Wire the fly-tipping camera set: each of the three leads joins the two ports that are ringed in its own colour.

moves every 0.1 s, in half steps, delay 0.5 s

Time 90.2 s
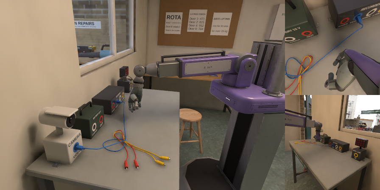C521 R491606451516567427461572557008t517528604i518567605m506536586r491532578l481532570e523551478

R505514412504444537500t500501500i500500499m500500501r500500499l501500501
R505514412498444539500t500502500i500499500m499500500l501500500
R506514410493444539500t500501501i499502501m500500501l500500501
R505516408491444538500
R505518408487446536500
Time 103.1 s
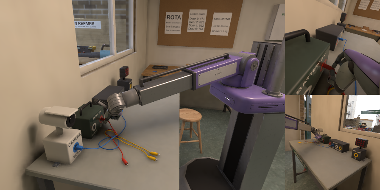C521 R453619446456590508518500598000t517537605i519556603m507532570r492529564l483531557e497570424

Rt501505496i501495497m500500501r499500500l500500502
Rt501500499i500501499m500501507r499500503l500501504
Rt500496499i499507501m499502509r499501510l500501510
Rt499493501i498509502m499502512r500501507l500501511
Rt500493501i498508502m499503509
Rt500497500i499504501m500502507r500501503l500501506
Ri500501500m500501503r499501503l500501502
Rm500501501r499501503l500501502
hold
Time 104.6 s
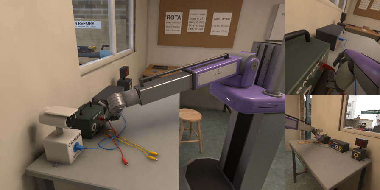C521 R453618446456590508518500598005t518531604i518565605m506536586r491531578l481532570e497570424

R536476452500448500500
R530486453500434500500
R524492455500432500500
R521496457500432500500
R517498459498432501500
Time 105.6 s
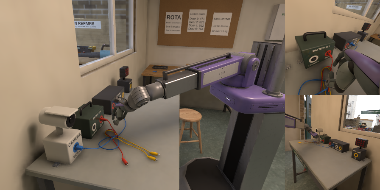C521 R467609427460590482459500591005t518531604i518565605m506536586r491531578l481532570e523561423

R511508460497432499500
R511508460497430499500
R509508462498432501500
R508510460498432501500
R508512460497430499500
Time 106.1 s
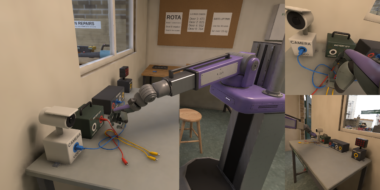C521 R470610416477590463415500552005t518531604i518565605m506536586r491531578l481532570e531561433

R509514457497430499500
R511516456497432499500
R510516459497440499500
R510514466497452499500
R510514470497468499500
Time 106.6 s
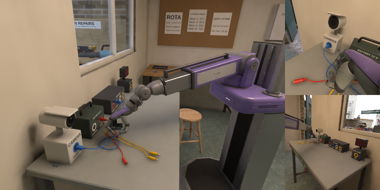C521 R474612405502590456400500495005t518531604i518565605m506536586r491531578l481532570e526563440

R510514475499482498500
R508510486
hold
hold
R500498500
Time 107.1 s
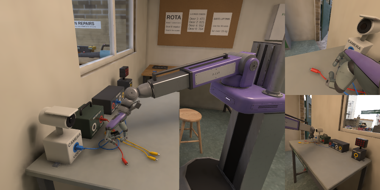C521 R477616395523590462415500447005t518531604i518565605m506536586r491531578l481532570e512567440

hold
R506502494
R515510482
R523522472498502501500
R525538468
R522544475
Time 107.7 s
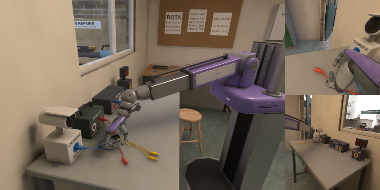C521 R478618392526589463418501443005t518531604i518565605m506536586r491531578l481532570e510569438

R514542484
R506532494
R503522498
R503512501
hold
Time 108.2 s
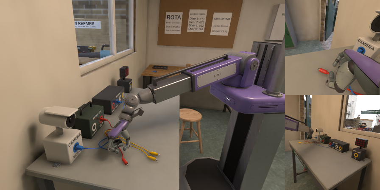C521 R482622387525589462417500444005t518531604i518565605m506536586r491531578l481532570e514573434

hold
R501502502t500501500i500499500
R501500502t500504500i500496500
hold
R503500501t499504500i500496500
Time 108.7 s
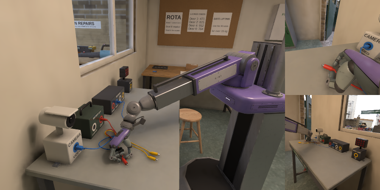C521 R483630385525589462417500444005t518531604i518565605m506536586r491531578l481532570e515579432

Ri500496499
Ri501495499
Rt500502500
Rt500499500i500499500
Rt500502499i500498499m500499497r500499497l501500498
Rt500502498m500498496r500499496l502499496
R501492502t500504499i501496498m500498496
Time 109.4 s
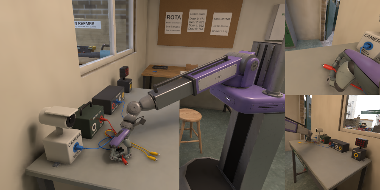C521 R483630385525589462417500444000t518535604i519560604m506536586r491531578l481532570e515579432

R501484502t500502499m500498496r500499496l502500496
R502476503i501498499m500498496r500499496l501500496
R501468506m500499496r500499496
R500460516r500500496l501500499
R498458524
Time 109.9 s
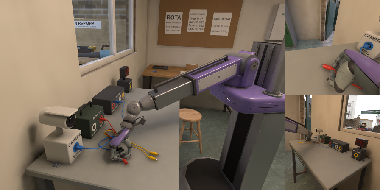C521 R483630385525589462417500444000t518536603i519557603m506536584r491531576l482532568e515580432

R499464529
R500476526
R502488518
hold
hold
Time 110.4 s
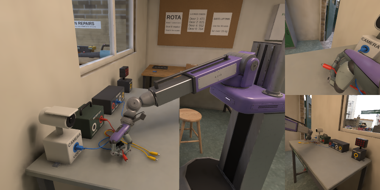C521 R483624386525589462417500444000t518537604i520557603m506533579r491530571l483531563e515574433

hold
R508490516500510500500
R514482534500520500500
R517476551500530500500
R519476561502536499500
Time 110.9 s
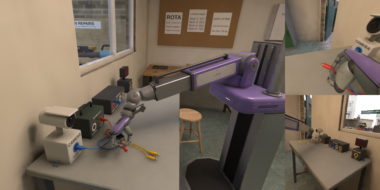C521 R483618391525589462417500444000t518537604i520557603m506533578r491530571l483531563e515569438

R519478570502544499500
R519480573502550499500
R517484574502552499500t500503498i500498499m500500499
R515488575502550499500m500500498r500500497l501500500
R515490575503552498500t500504499i500496498m500499497r500499496l501500498
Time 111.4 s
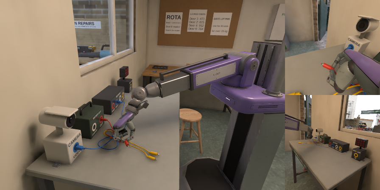C521 R485615398520589459410500457000t518537604i520557603m506533578r491530571l483531563e521567442

R513492572503552498500i500496498m500499496l501500497
R511494571504552500500t499501502i500499500m500503510r500502508l499501509
R509496572504552500500t499502502i500499501
R509498572503552501500t500503501
R506498560503544501500
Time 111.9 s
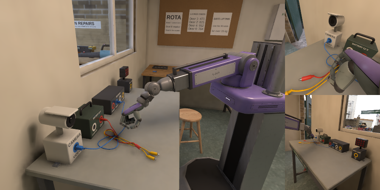C521 R488611417502589455400502499000t518539602i520555602m506533577r492530570l483531562e538562451

R504500533t500499499i500499499
Rt500500498i500497498m500499498r500499497l501500499
Rm500498496r500499496l501500497
R503500501500500500500t501502499i501497498m500499497r500499497
R502500492500492500500t500501499i500499499m500499498r500499498
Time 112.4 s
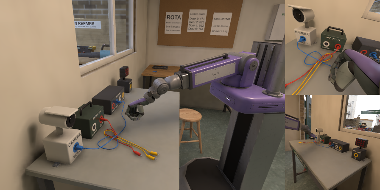C521 R490609435483590459410502543000t517542604i520554603m506536586r492532578l482532570e549560454

R500500477498478501500t500496502i499506501m500501501r500500501l500500501
R496502463498462501500t499491501i498511502m500501503r499501502l500500503
R496502455500450500500t500491500i498511502r499501503l500501504
R496502451500440500500t500493500m500501503l500501502
R494502448498432501500r500500501l500501501
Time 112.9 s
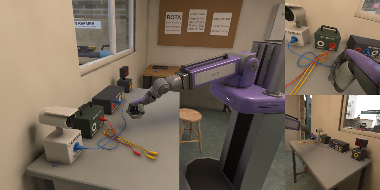C521 R490610437481590461412502548000t518541603i520552602m507535583r492531575l482532567e550560455

R494504448497430502500
R494504448497428502500
R494506448497428502500
R494506448497426499500
R494510448497426499500
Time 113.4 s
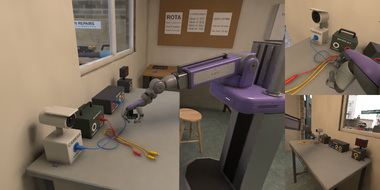C521 R490610426497590457401502510004t517531604i518564604m507536586r491532578l482532570e545561456

R494514448497426499500
R495516449497434499500
R496518455497446499500
R499518463497460499500
R499520472499474498500
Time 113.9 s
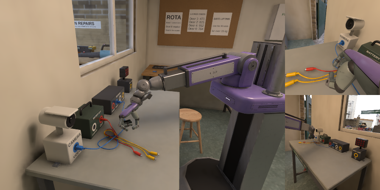C521 R488612413523590462413501450005t517530604i518564604m507536587r491532578l481533570e527563456

R501514483499488498500
hold
R502498499
hold
hold
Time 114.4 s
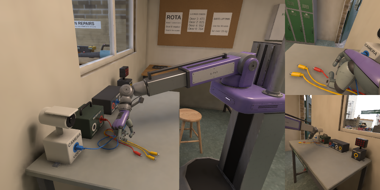C521 R488617402538589476446500416005t517530604i518564604m507536587r491532578l481533570e507567447

R515508493
R529516487501502502500
R538532482502502503500
R533542482502504503500
R525544487
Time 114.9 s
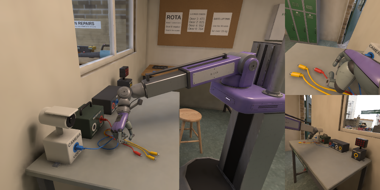C521 R488618400539589477449500414005t517530604i518564604m507536587r491532578l481533570e504569445

R513536494
R506528499
R503518501
hold
hold
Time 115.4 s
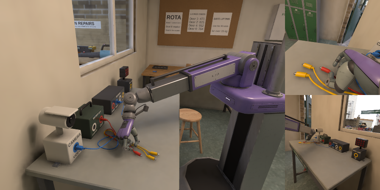C521 R494625396537590477447500415005t517530604i518564604m507536587r491532578l481533570e511574442

R503504501i500501501
R503504501498500501500t500504500i500497500
R503502501t500505500i501496500
hold
Ri501496500
R502502499i500495499
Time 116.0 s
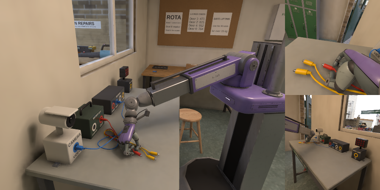C521 R495630396537590477447501415005t518531604i518564604m507536587r491532578l481533570e512579441

Rt499504500
Rt499504500i500495499
Rt499500499i500499499
Rt500503498i501497498m500499498r500499498l501499499
Rt500505497i501496497m500498496r500499496l501499496
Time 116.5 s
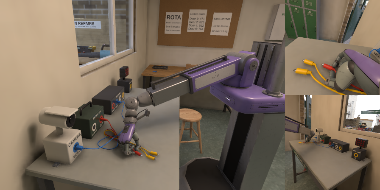C521 R495630396537590477447500415000t518533604i519559604m507536587r491532578l481533570e512579441

R501496502t500505498m500498496l502499496
R501490502m500498496r500499496l502499496
R501482502m500498496r500499496l502500496
R500472504t499502498i500497499m500498496r500499496l501499497
R500464512m500499497r500499496l500500498
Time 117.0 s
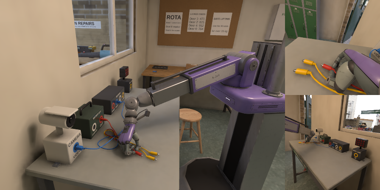C521 R495630396537590477447500415000t518535604i520556603m507536586r491531578l482532569e512579441

R498456520m500500498r500500496
R497460525l500500501
R493470527
R496484521
R498492513
